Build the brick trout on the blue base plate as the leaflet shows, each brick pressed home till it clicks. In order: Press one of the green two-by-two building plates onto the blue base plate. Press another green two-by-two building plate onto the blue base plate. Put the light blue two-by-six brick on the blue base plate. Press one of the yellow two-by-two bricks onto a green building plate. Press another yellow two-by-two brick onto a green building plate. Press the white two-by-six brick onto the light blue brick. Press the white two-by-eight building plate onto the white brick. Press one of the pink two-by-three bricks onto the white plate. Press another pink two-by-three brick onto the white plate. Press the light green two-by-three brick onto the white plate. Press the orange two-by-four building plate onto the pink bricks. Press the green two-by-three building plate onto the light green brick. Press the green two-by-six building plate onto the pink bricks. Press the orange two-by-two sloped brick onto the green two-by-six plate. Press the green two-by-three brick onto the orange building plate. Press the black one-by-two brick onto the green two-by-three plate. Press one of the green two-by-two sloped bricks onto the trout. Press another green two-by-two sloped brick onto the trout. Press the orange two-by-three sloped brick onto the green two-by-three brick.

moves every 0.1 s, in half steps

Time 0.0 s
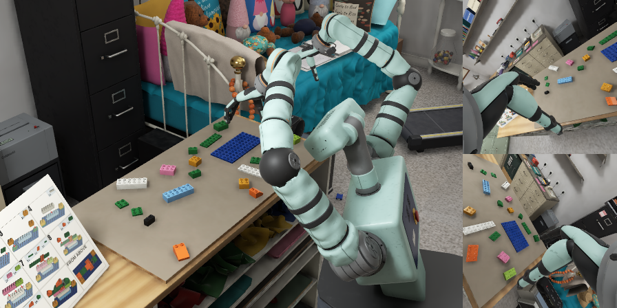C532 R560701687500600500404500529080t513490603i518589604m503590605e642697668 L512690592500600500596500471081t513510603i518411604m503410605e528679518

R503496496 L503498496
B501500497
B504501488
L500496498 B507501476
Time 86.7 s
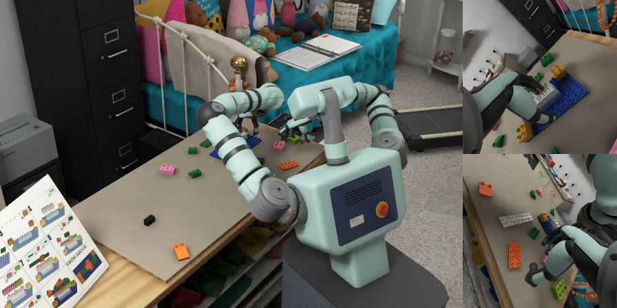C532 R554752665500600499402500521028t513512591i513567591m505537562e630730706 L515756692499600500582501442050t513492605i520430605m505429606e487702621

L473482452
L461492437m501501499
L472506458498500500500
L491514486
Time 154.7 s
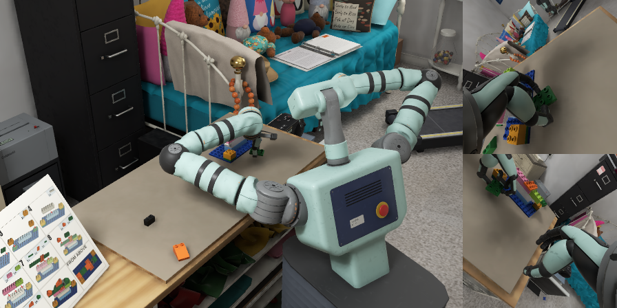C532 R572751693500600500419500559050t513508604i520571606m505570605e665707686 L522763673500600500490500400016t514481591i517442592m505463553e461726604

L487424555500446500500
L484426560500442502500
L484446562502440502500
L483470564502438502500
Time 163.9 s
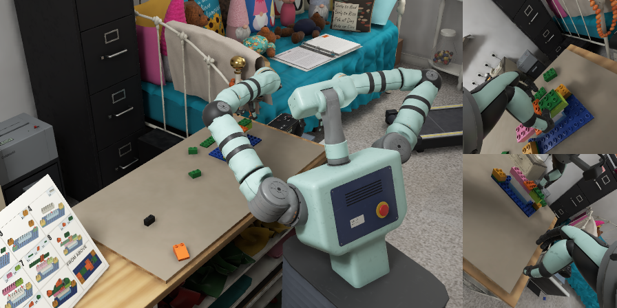C532 R572752693500600500419500559050t513508604i520571606m505570605e665707686 L513748704500600500581500441028t513489590i513433591m505464562e492705626

L498508498500502500500
L498518500500504500500
L498522498
L498522498
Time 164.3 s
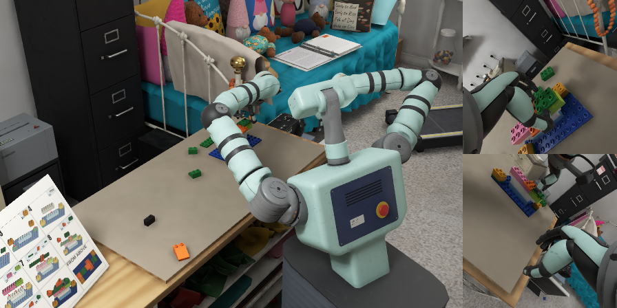C532 R572752693500600500419500559050t513508604i520571606m505570605e665707686 L513752704500600500580500439028t513489590i513433591m505464562e490706626

L500514498
L501508496
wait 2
L498498498
hold
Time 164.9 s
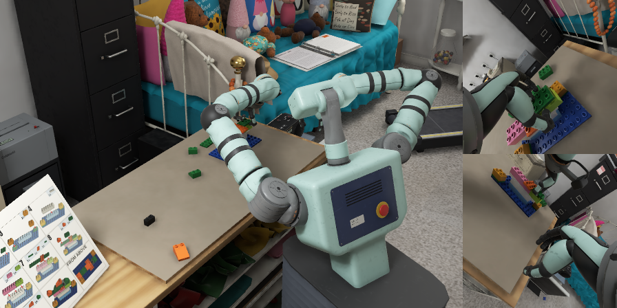C532 R572752693500600500419500559050t513508604i520571606m505570605e665707686 L513754704500600500580500439028t513489590i513433591m505464562e490708627

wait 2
Lt501495500i501506500
Lt501489500i501511500
Lt501489500i501511500
Lt501491500i500505500
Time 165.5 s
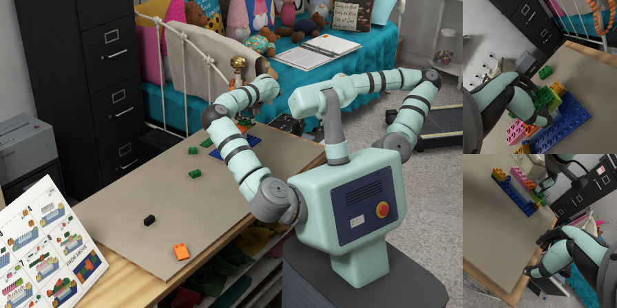C532 R572752693500600500419500559050t513508604i520571606m505570605e665707686 L513754704500600500580500439017t513482591i514441592m505464562e490708627

Lt500500499i500502499
Lt500497498i502509496m500500498
Lt501491496i503515492m500500497
Lt501488496i503515493
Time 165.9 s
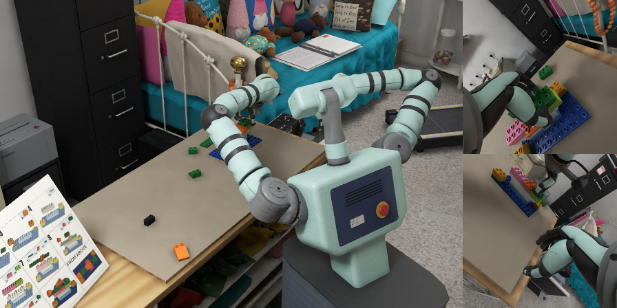C532 R572752693500600500419500559050t513508604i520571606m505570605e665707686 L513754704500600500580500439017t513482590i514442591m505464562e490708627

Lt501486495i503517492m500500497
Lt501484495i503517493m500500497
Lt501485495
Lm500500497
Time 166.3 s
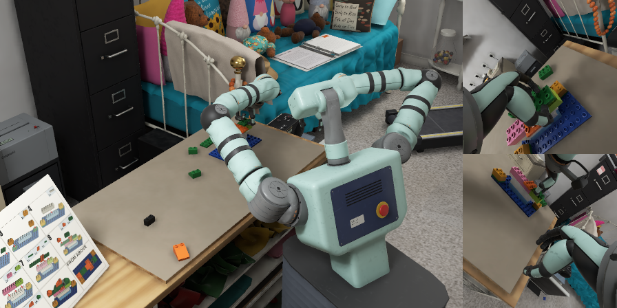C532 R572752693500600500419500559050t513508604i520571606m505570605e665707686 L513754704500600500580500439015t514481590i516443592m505463557e490708627

hold
hold
Li501517491m500500498
hold
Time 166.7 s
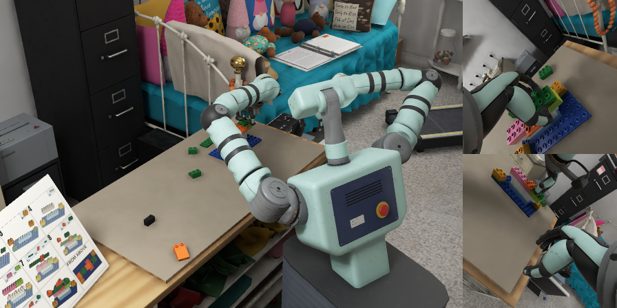C532 R572752693500600500419500559050t513508604i520571606m505570605e665707686 L513754704500600500580500439015t514481590i516443592m505463555e490708627

hold
Lm500499498
hold
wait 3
L497498495
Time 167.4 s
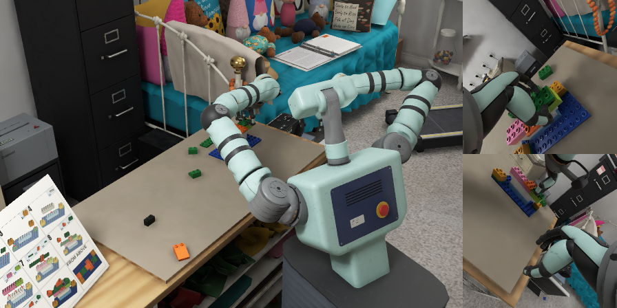C532 R572752693500600500419500559050t513508604i520571606m505570605e665707686 L513754704500600500580500439016t514481590i515443592m505462552e490708627

hold
hold
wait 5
L499500496
hold
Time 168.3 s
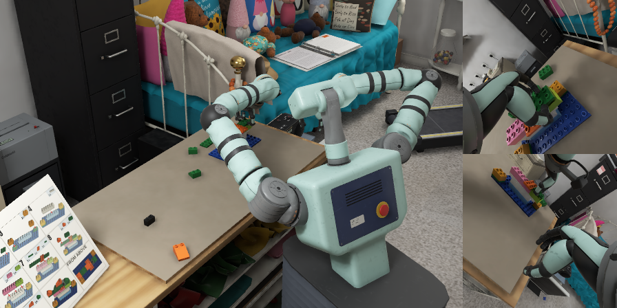C532 R572752693500600500419500559050t513508604i520571606m505570605e665707686 L513754704500600500580500439016t514481590i515443592m505462552e490708626

L496502497
hold
hold
L497500495
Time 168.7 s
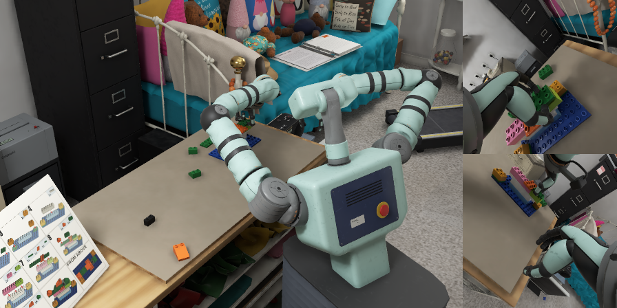C532 R572752693500600500419500559050t513508604i520571606m505570605e665707686 L513755704500600500580500439016t514481590i515443592m505462552e490708626

L499500496
L503498496
L502498498
L500498500
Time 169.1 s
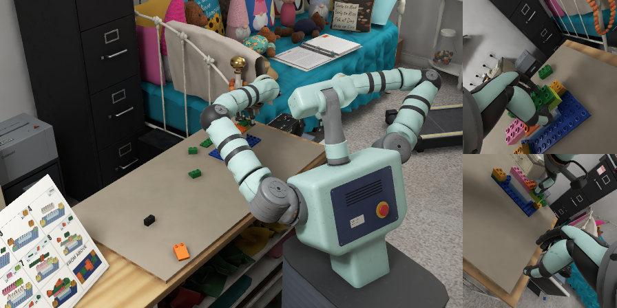C532 R572752693500600500419500559050t513508604i520571606m505570605e665707686 L513755704500600500580500439015t514481591i515443592m505462552e490708627

L498500498
L498502498
L498502498
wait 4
L498500498t500493498i501509497
L498498498t501500500i500501500
Lt500501500i500499500
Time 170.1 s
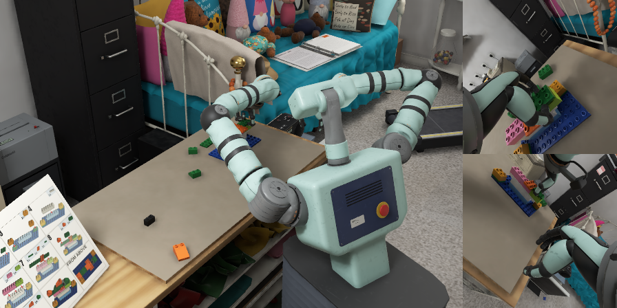C532 R572752693500600500419500559050t513508604i520571606m505570605e665707686 L513755704500600500580500439017t515481591i514442592m505462552e490708627

L498496498t499502500i500499500
L498484498t499502500i500499500
L501474496t499503500i500498500
L506474491t499508500i499491499m500501504
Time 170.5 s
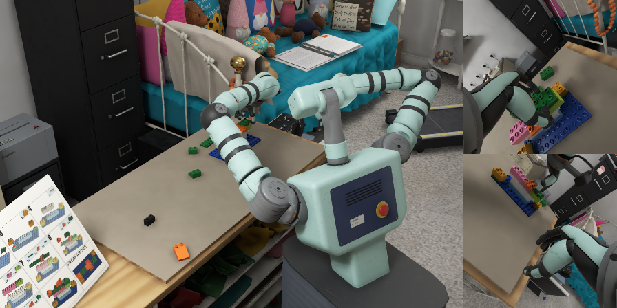C532 R572752693500600500419500559050t513508604i520571606m505570605e665707686 L513752704500600500580500439021t514484591i514440592m505462553e490707626

L513480488t498505499i499492499m500500505
L522490480t499503499m500500506
L529502475m500500505
L520508484m500500504
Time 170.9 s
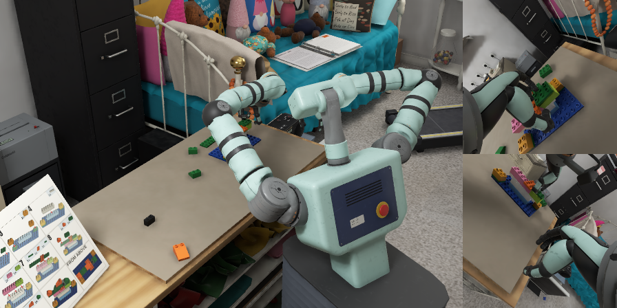C532 R572752693500600500419500559050t513508604i520571606m505570605e665707686 L518751700500600500579500439028t513489590i513433591m505463559e491704625

L507514493m500501503
L501522496m500500502
L499528496
L499530496m500500501
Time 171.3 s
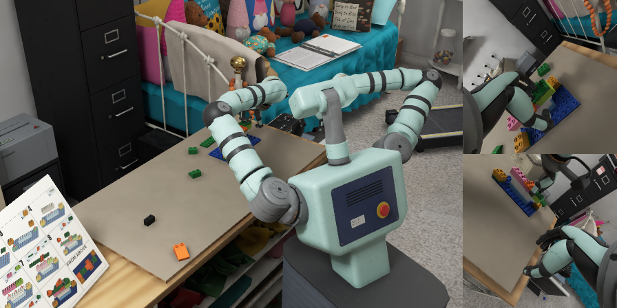C532 R572751693500600500419500559050t513508604i520571606m505570605e665707686 L519754700499600501579502439028t513488590i514432589m505463562e491705626

L498534498i499501503
Li499500504
Li499500506
Li499500507
hold
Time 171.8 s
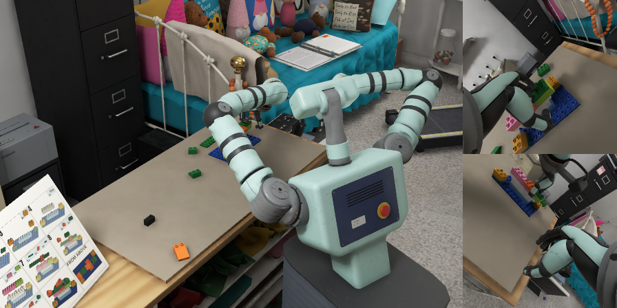C532 R572752693500600500419500559050t513508604i520571606m505570605e665707686 L519754700497600503579504439028t513488590i514433588m505464562e491705626

Li498499508
L498530498
L498526498t501499500i499499505
L498504498t501497500i500502503
L496480497t501492499i501507501m500500498
L496464497t500488498i501511498m500500497
